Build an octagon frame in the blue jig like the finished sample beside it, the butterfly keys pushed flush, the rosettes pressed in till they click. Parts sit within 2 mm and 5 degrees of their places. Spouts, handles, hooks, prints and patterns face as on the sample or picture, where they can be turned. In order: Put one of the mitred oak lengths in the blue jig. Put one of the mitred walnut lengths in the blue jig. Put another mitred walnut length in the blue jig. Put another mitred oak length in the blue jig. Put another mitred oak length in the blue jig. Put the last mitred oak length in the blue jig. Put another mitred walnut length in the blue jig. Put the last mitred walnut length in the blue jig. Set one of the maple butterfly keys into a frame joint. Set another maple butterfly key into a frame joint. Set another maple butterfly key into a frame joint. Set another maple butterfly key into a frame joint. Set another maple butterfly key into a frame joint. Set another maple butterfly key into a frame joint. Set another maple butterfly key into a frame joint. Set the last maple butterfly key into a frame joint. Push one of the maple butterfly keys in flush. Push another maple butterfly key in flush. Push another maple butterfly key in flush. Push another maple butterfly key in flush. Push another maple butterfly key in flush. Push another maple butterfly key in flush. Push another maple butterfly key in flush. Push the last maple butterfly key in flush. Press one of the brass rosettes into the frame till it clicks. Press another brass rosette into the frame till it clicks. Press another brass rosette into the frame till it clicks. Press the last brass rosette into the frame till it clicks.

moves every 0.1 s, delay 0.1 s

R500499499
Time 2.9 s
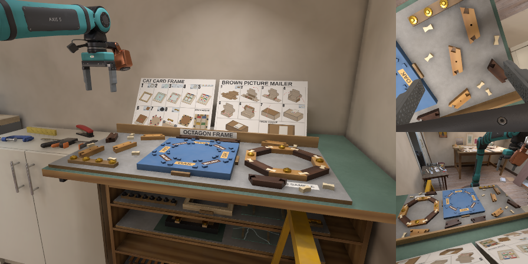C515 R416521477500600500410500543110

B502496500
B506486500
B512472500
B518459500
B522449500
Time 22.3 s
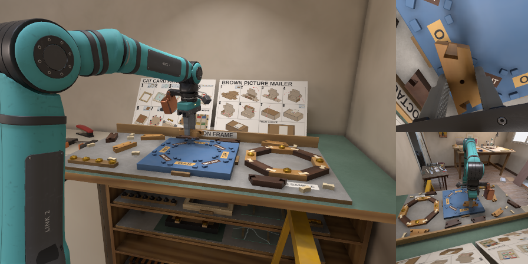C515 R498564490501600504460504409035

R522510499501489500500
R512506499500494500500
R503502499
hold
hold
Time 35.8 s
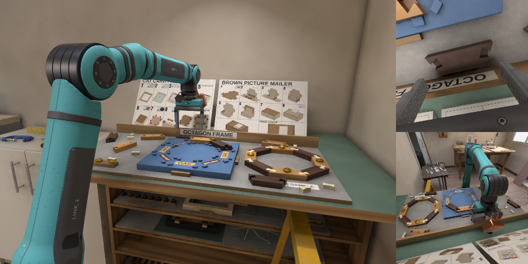C515 R494567520500600500403500524100

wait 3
R500505499
R500511498
R500516499500499501500
R500517499
R500516499
R499515499
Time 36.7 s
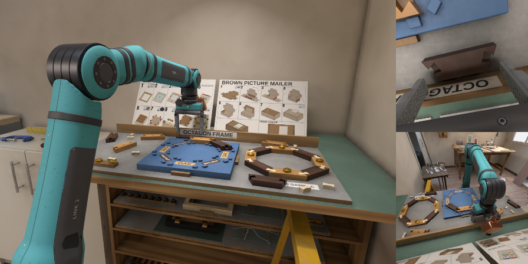C515 R494572520500600500403500523100

R499512499
R499508499
R500504499
hold
hold
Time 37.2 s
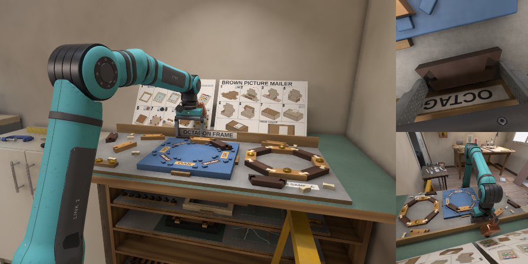C515 R494577520500600500403500523100

R500499499500500500460
R500498499500499500460
R500498499500499500460
R500498499500500500490
R499497499500500500490
R499493499500500500490
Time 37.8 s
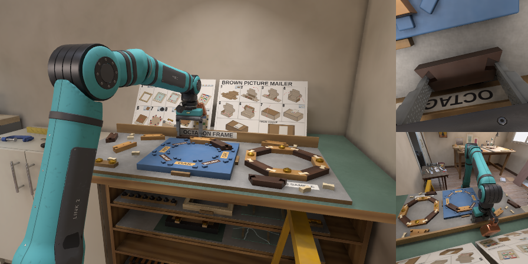C515 R494577520500600500403500522087

R499484499
R500473499
R501465497
R501462493500499500500
R504468482500495500500
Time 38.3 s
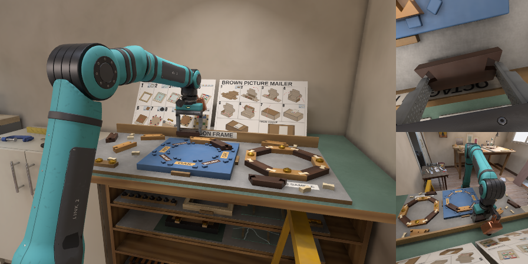C515 R494570520499600500403500522087

R507478466499491500500
R511488450498486500500
R513495439497484500500
R514498435497482500500
R515499433497482500500
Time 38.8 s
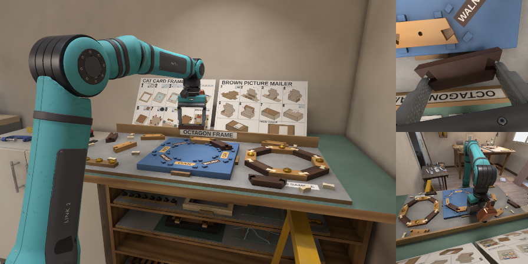C515 R498561505500600498400500508087

R515498433497482500500
R514498433497482499500
R514498433497482499500
R514499433497482499500
R515502433497482499500
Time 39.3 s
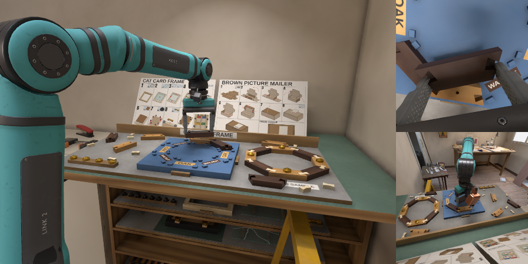C515 R505561475501600495402500479087

R515506433497482499500
R514512438498483499500
R512516445498485499500
R509516459498489499500
R506512475498493499500
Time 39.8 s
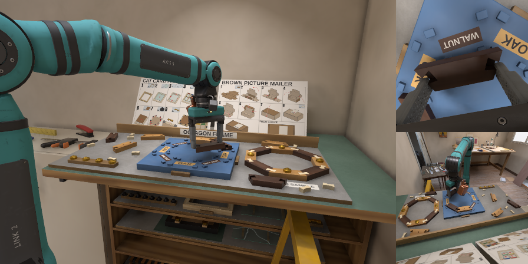C515 R512565448504600492411500454087

R502506489
hold
hold
hold
hold
hold
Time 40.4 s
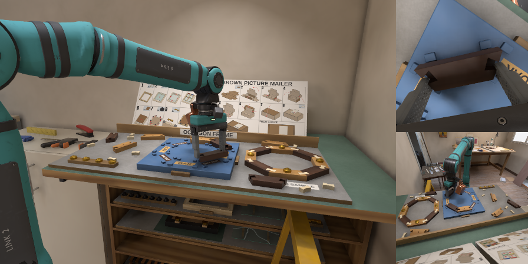C515 R514568441505599491414500449087

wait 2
R499501500
R499503500501500500500
R499505499
R499504499
R498502500
hold
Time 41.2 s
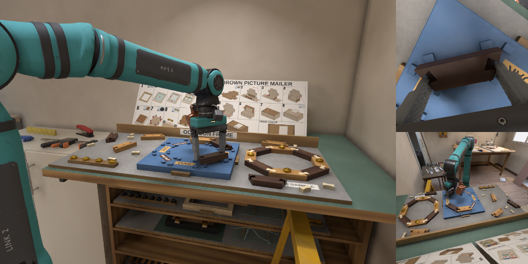C515 R514570441505600492414500449087

R498499501
R499499501500500501500
R499500500502500502500
R499501500505500503500
R499502499507500504500
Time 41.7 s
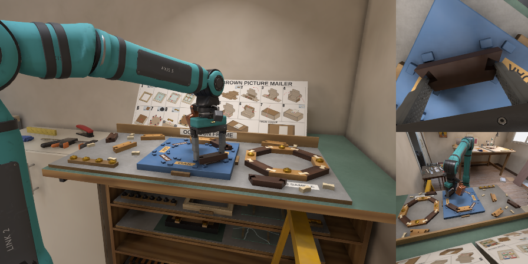C515 R514571442504600493414499449087

R499502499507500504500
R500502499
R500501499
R499500499501500500500
hold
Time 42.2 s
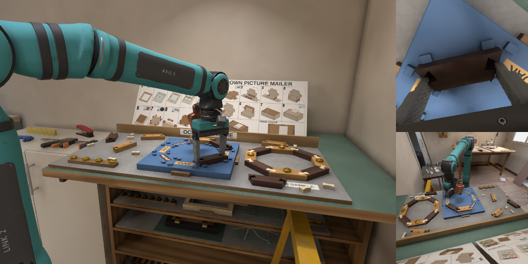C515 R514572442499600500414499449087

R499499499
hold
hold
R499499499500500500510
R499499499500500500509
hold
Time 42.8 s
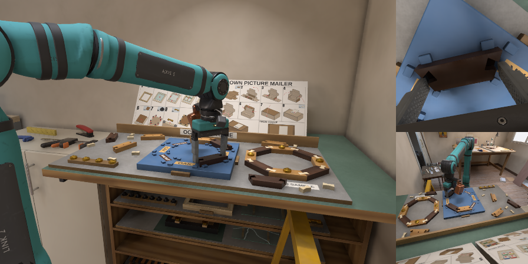C515 R513572441499600500414499449097

hold
R500497500
R500494500
R498488500
R495481501500501499500
R487479506500505499500
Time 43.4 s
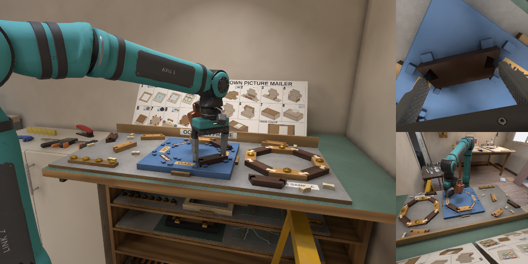C515 R513570442499600500414499449096

R475483513500509500500
R462490521500514500460
R453495526500517500460
R447498529500520500460
R445499530500521500480
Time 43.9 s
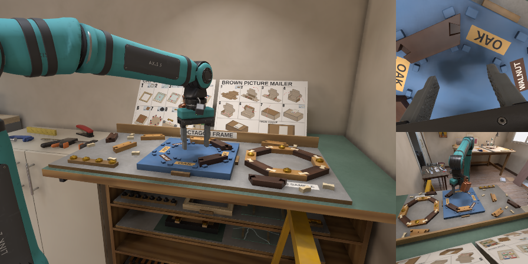C515 R500564449500600500406500465056

R444499530501521500500
R444499530501521500500
R444499530501521501500
R445500531500521501500
R445500531500521501500
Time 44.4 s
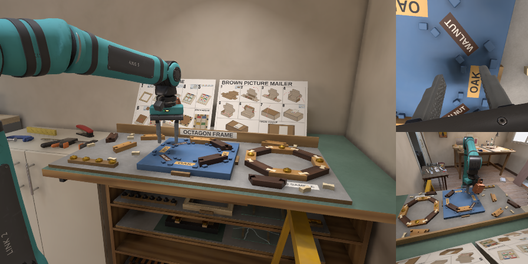C515 R475564462501600500400501497047

R445500531500521501500
R444499530501521501500
R444499530501520500500
R445501530501520500500
R445505531500520500500
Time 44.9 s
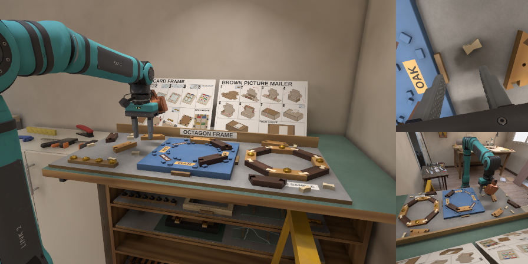C515 R450564476501600500404501528047

R450509528500519501500
R456513524500517501500
R469512517501512501500
R481509510501507501500
R492505504
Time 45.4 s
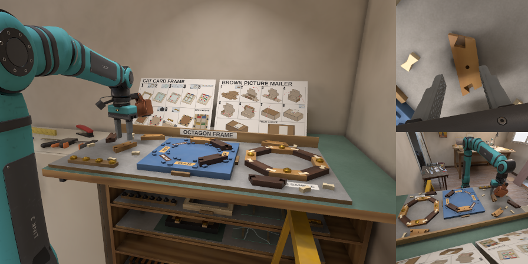C515 R431569486501600500414501552047

hold
R500499499500500500500
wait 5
R501499498
hold
hold
